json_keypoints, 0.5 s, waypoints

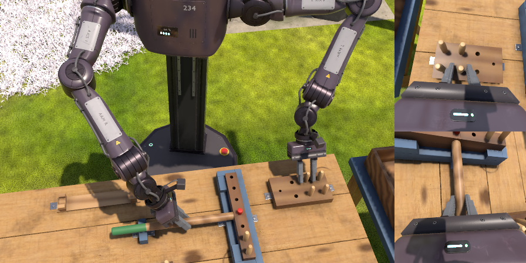R 612 76 42, 8 58 -81, 94 24 26, 23. L 421 442 45, 58 16 -80, 25 -97 0, 30. Camera 1174 151 1250, -60 -5 -80, -10 99 1
{"right": {"points": [602.7, 6.3, 139.3, 591.9, 70.8, 36.4, 632.1, 80.9, 47.5]}, "left": {"points": [351.7, 423.5, 140.7, 427.6, 418.2, 44.7, 415.0, 466.3, 44.9]}}

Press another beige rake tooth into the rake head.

{"right": {"points": [602.3, 7.9, 139.3, 602.0, 75.3, 39.5, 620.9, 80.1, 44.8]}, "left": {"points": [351.9, 423.2, 140.8, 424.1, 432.3, 44.8, 418.9, 451.7, 44.9]}}
